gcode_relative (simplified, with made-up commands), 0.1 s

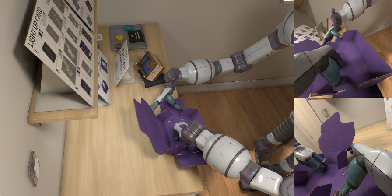R 690 -121 826, -24 83 -50, 96 28 1, 119, tips 21 -44 130, 29 160 130, 6 160 132. L 652 46 822, 0 0 -100, -24 97 0, 37, tips 22 -30 152, 29 -86 154, 5 -89 154. Base. Camera 945 945 2063, -9 -70 -71, -99 12 1

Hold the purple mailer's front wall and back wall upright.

T1 G91 G1 X-7.9 Y2.3 Z0.5
T2 G91 G1 X0.0 Y0.0 Z0.0 A0.0 B0.0 C0.0 S43.1
